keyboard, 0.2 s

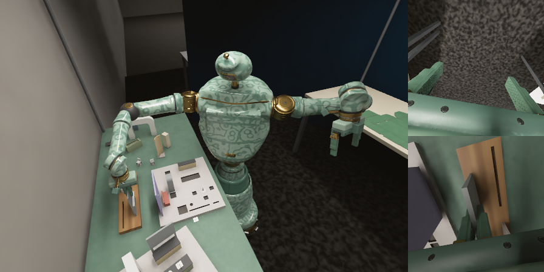R -386 777 570, 0 100 -1, -95 0 -31, 5. L 525 541 584, 11 97 -23, 91 0 42, 110. Base. Camera 908, -3 62 79, 100 5 0

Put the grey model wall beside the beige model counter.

R> r17 w1 x5
